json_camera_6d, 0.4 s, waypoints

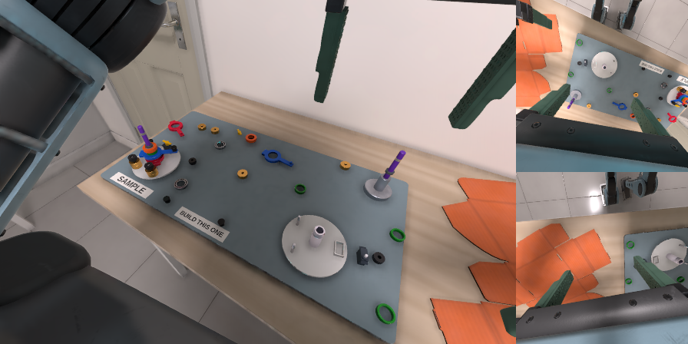R 285 147 166, -1 68 73, -93 -28 25, 110. L 121 -68 193, 0 68 73, -93 -28 26, 110. Base. Head 22 47. Camera 409, 0 -68 -73
{"right": {"position": [0.285, 0.147, 0.166], "rotation": [-0.380, 0.675, -0.633, -0.925, -0.282, 0.254], "gripper": 0.110}, "left": {"position": [0.121, -0.068, 0.193], "rotation": [-0.376, 0.678, -0.632, -0.927, -0.275, 0.256], "gripper": 0.110}, "base": [0.000, 0.000, 0.000], "head": [0.386, 0.821]}

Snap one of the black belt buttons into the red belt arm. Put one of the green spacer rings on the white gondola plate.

{"right": {"position": [0.284, 0.130, 0.227], "rotation": [-0.767, 0.466, -0.441, -0.642, -0.566, 0.518], "gripper": 0.073}, "left": {"position": [0.068, -0.054, 0.232], "rotation": [-0.368, 0.679, -0.635, -0.930, -0.270, 0.250], "gripper": 0.071}, "base": [0.000, 0.000, 0.000], "head": [0.383, 0.821]}
